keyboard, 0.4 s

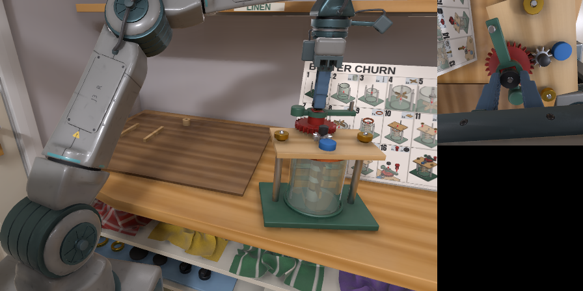R 205 164 582, 0 100 0, -23 0 -97, 27. Base. Camera 390, 0 42 91, 100 0 0

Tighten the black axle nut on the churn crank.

> a1 r1 e47 x10
